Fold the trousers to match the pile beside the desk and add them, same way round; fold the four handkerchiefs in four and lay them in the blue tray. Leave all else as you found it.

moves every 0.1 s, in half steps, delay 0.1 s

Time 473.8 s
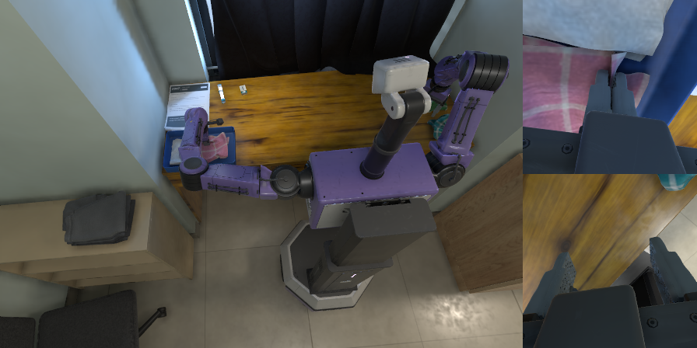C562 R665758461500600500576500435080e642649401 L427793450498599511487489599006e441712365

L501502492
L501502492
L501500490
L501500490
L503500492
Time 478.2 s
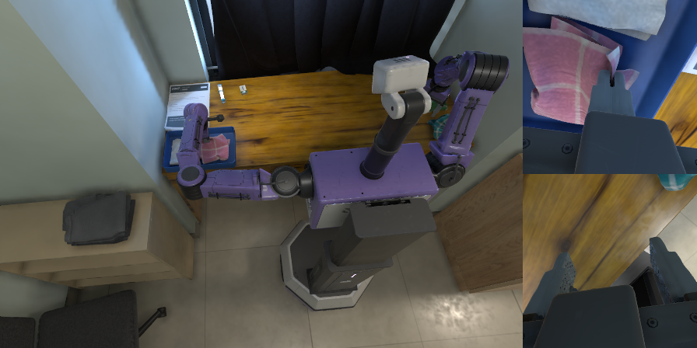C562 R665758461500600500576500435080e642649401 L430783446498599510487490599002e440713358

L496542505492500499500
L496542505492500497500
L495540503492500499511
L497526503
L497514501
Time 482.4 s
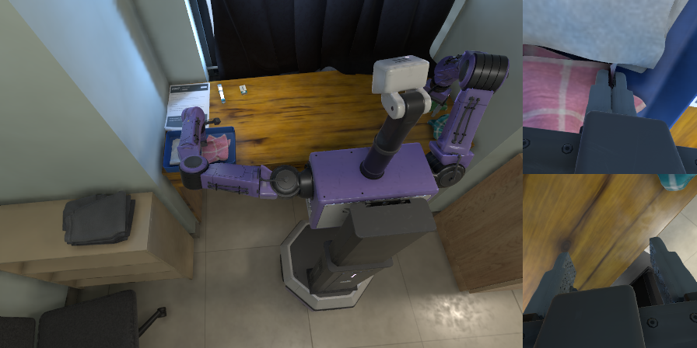C562 R665758461500600500576500435080e642649401 L424793448499600507483493598005e441711366

L502500494
L502500494
L502500494
L502500494
L502500494
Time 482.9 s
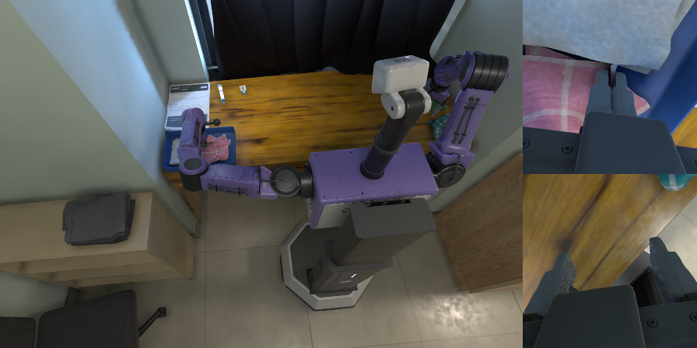C562 R665758461500600500576500435080e642649401 L425793447499600507483493598005e441712364

hold
hold
hold
L498500499500500500495
hold
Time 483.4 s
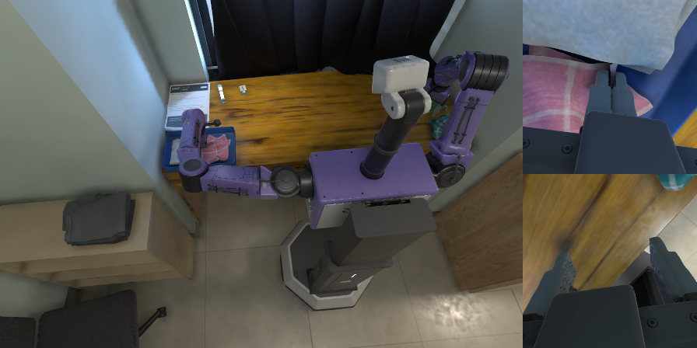C562 R665758461500600500576500435080e642649401 L425793446499600507483493598005e441712364

hold
hold
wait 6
R495496503500488500490 L509468499498502499500
R490494505500474500500 L518436496496504501500
R487492506500464500500 L523408495494506500500
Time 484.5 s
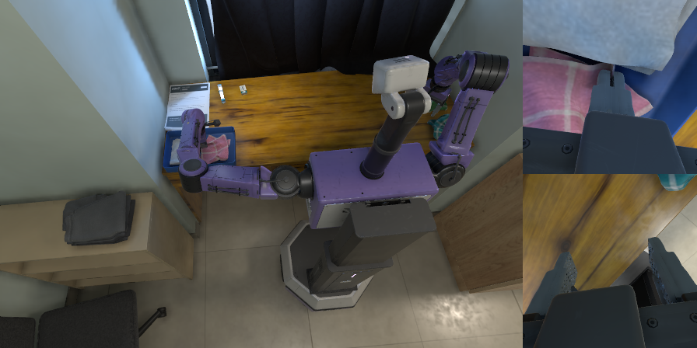C562 R665758461500600500577500436070e642649401 L425792446499600507483493598002e441712364

R487492506500460500500 L525402494492508499500
R485492506500462500500 L525402494490506499500
R485492508500462500490 L525404496490506499500
R482492509506460500500 L526408498492506499500
R482490511513460500500 L528412503496506499500
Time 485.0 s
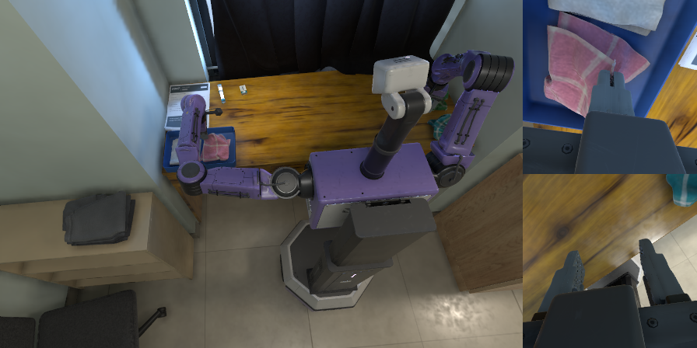C562 R662756462500600500593500462060e645648399 L430770445499600501488499599002e441710361

R480490510517460499500 L530416504498506499500
R480490510517460499500 L530418504
R480492510517460499500 L530418506500504500500
R480492510517458499500 L530418506500506500500
R480492510517460499500 L530418506
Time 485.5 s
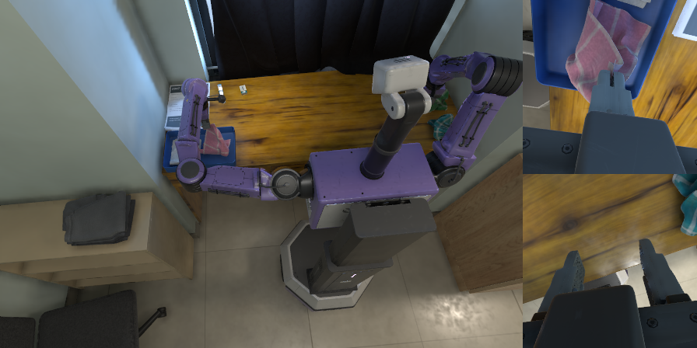C562 R657754465499599512600502492060e649646393 L437752446500600500492499600002e441707363

R480490510520460498500 L530418506498506499500
R478490510520460498500 L530420506e505478523
R476490509519460500490 L532420506500506500500e506478521
R473492510518460504500 L543426510500506500500e507478523
R471494511518462508500e548508482 L559430513500508500500
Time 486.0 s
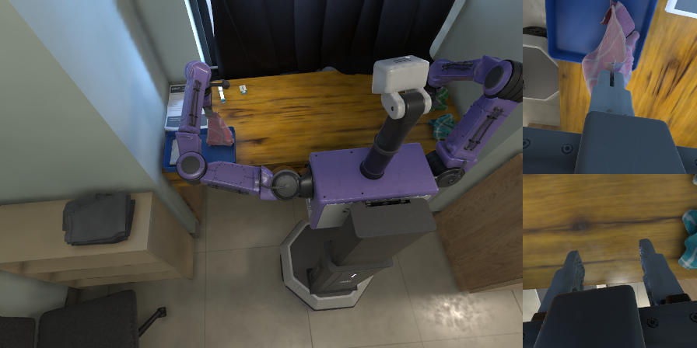C562 R653752467495597523598500519054e654646389 L442736447500600500495500600002e442703366

R469496511517462512500e534506488 L570436517498508499500
R468496513518464515500e516504495 L574438518500508500500
R466496512518464515500e509504497 L574438518500508500500e520446530
R466494512518464515500e513506498 L574438518500508500500e525436527
R467492510518462515500e525510500 L574438518500508500500e530426525
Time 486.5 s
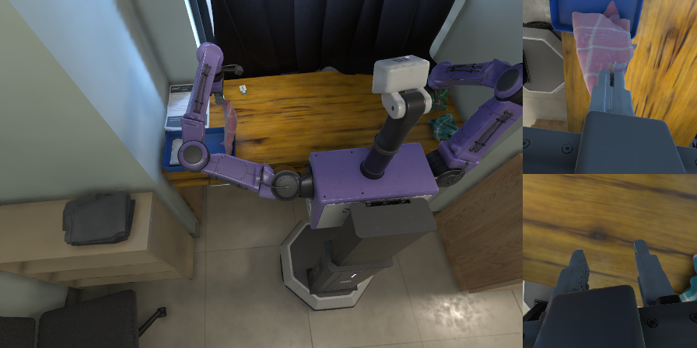C562 R646751469478592533588504548050e661647387 L458721451499600500501500600002e445692373

R467492510518462515500e536514499 L577438517500508500500e535424522
R467494510520462515500e549520499 L574436518500510500500e539424521
R465494510521462513500e558528498 L574436518501510498500
R466494508519464513500 L574438518501508498500
R466492508518464515500 L574438518500508500500
